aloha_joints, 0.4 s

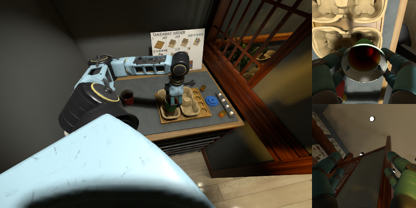R joints 7 -9 17 131 140 -52 -46, 370 -227 1410, 10 33 94, 4 -94 33, 85, tips 18 -50 131, 19 50 131, -19 50 131, -19 -50 131. L joints 37 66 -40 125 74 -100 109, 385 275 1009, 0 0 -100, -49 -87 0, 57, tips 19 37 131, 19 -37 131, -19 -37 131, -19 37 131. Torso joints 789. Base. Head 51 55. Camera 98 57 1478, 36 44 -82, 78 -63 0
[0.638, 1.158, -0.704, 2.180, 1.283, -1.740, 1.901, 0.51, 0.019, 0.037, 0.131, 0.019, -0.037, 0.131, -0.019, -0.037, 0.131, -0.019, 0.037, 0.131, 0.125, -0.155, 0.296, 2.285, 2.444, -0.912, -0.795, 0.76, 0.018, -0.050, 0.131, 0.019, 0.050, 0.131, -0.019, 0.050, 0.131, -0.019, -0.050, 0.131, 0.789, 0.000, 0.000, 0.000, 0.891, 0.961]

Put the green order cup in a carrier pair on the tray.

[0.587, 1.160, -0.732, 2.167, 1.230, -1.678, 1.898, 0.38, 0.019, 0.026, 0.129, 0.019, -0.019, 0.128, -0.019, -0.021, 0.129, -0.019, 0.020, 0.128, 0.125, -0.155, 0.296, 2.286, 2.444, -0.912, -0.795, 0.76, 0.018, -0.050, 0.131, 0.019, 0.051, 0.131, -0.019, 0.050, 0.131, -0.019, -0.050, 0.131, 0.789, 0.000, 0.000, 0.000, 0.891, 0.961]
